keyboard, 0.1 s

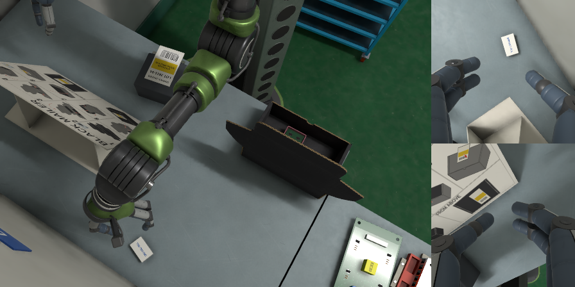R -429 828 602, -24 93 -29, -48 15 87, 22, tips 0 -20 145, 12 19 147, -12 19 146. L -178 821 90, 11 97 -22, -96 5 -27, 55, tips 0 37 146, 12 -36 147, -12 -36 146. Base. Camera 1812, 1 95 32, 100 -1 0

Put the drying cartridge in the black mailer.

L> d1 f19 s6 i1 q4 j1 x1
